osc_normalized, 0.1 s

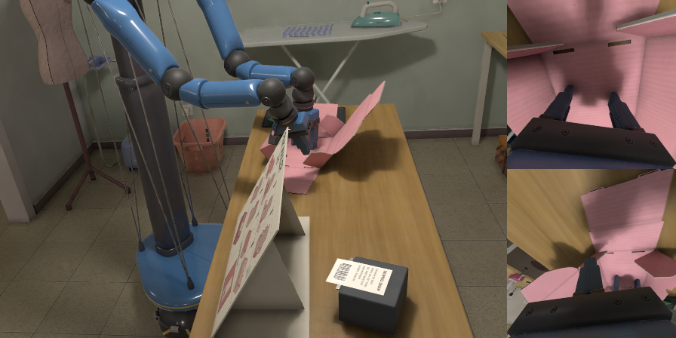R 659 -38 102, 16 42 -89, -93 -24 -27, 0. L 531 136 15, 0 -6 -100, 100 4 0, 66. Base. Camera 1402 -1095 749, -59 65 -48, 77 63 -10

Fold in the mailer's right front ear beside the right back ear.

[0.020, -0.002, -0.008, 0.012, 0.003, 0.002, 1.00, 0.000, 0.000, 0.000, 0.000, 0.000, 0.000, -0.41, 0.000, 0.000, 0.000]
